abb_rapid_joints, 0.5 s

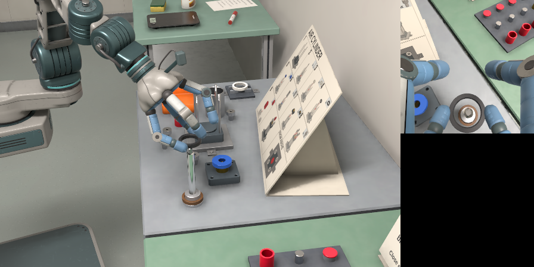R joints 15 67 18 95 -27 25 121, 434 -556 191, 48 -51 -71, -86 -12 -50, 68, tips 0 -43 158, 42 0 157, 0 44 157, -44 0 157. Torso joints 523. Base. Camera 98 -1490 767, 30 81 -51, 93 -37 -4
MoveAbsJ [14.8,67.2,18.4,94.6,-26.7,25.2,120.5], vmax, fine, tool0;
g_MoveTo 67.5;
Set_thumb [0.0,-42.6,157.7];
Set_index [42.4,0.0,157.3];
Set_middle [0.0,43.9,157.4];
Set_ring [-44.2,0.0,157.4];
Set_torso [523.4];
Set_base [0.0,0.0,0.0];

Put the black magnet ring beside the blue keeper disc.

MoveAbsJ [7.2,63.5,18.6,96.7,-17.9,21.4,124.2], vmax, fine, tool0;
g_MoveTo 52.7;
Set_thumb [0.0,-42.8,157.7];
Set_index [42.1,0.0,157.7];
Set_middle [0.0,31.8,155.3];
Set_ring [-32.1,0.0,155.4];
Set_base [0.1,0.0,0.0];
